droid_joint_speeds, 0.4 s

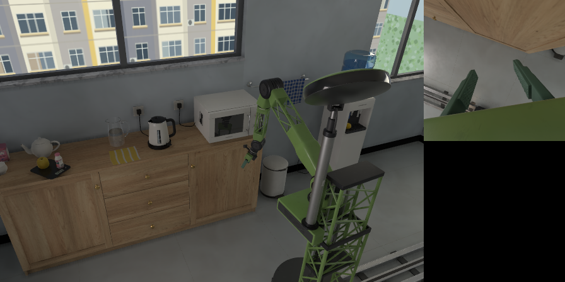R joints 0 55 120 -38 -18 8, 819 46 94, 33 19 -93, 50 -87 0, 75. Torso joints 685. Base. Camera -992 1233 1568, 77 -38 -51, -44 -90 1

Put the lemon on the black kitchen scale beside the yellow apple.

[0.00, 0.00, 0.00, 0.00, 0.00, 0.00, 0.28, 0.000, -0.010, -0.132, -0.082]
